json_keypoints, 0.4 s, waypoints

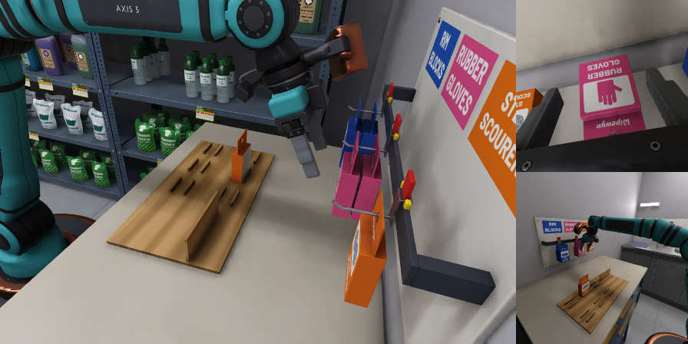R 806 -352 229, 42 -19 -89, 41 91 0, 84. Camera 643 -777 481, 14 82 -55, 99 -12 6
{"arm": {"points": [756.1, -329.3, 336.0, 785.4, -399.2, 229.5, 827.6, -304.6, 229.4]}}

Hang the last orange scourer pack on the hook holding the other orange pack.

{"arm": {"points": [687.0, -190.7, 305.7, 717.3, -260.6, 199.5, 758.0, -165.3, 198.9]}}
